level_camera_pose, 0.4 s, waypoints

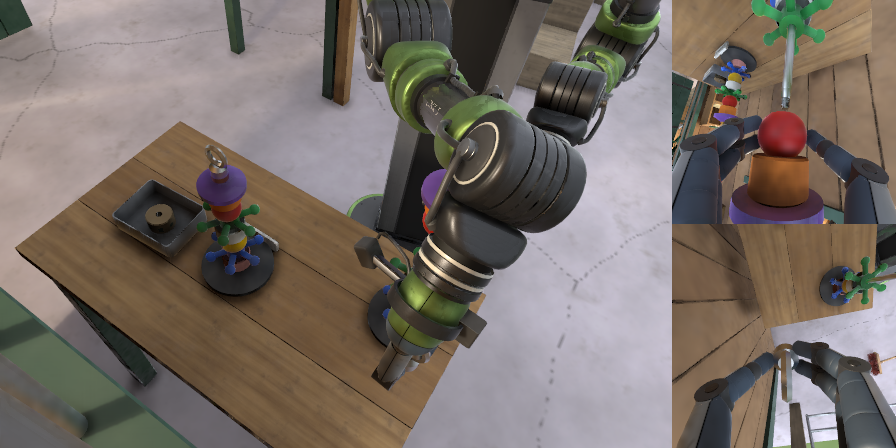R 101 494 192, 0 100 0, 64 0 77, 19, tips 0 -19 145, 12 18 146, -12 18 146. L 181 552 413, -79 57 -23, 29 0 -96, 44, tips 0 30 145, 12 -31 147, -12 -30 146. Base. Camera 880, 4 81 58, 100 -5 0
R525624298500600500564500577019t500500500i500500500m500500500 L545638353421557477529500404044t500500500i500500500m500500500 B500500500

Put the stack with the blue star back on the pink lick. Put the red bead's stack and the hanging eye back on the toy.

R525624299500600500564500577004t500512496i500490497m500489496 L545657353422558477529500404029t500486496i500513498m500511498
